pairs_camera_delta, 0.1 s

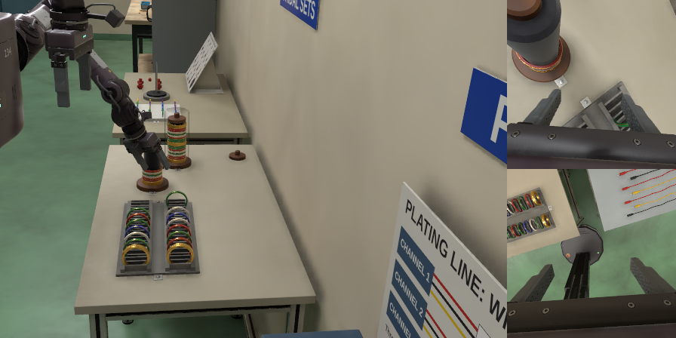R -340 -147 1104, -5 92 39, -6 38 -92, 110. L -322 -10 1903, 36 76 54, 84 -2 -54, 86. Base. Camera 858, 5 -92 -39

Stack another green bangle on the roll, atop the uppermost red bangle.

R: position x=+0 y=+0 z=+0 rotation rx=+0.1 ry=+0.0 rz=+0.0 | L: position x=+16 y=+6 z=-14 rotation rx=-6.4 ry=-6.4 rz=+1.4 | base forward=+0 left=+0 turn_left=+0.0
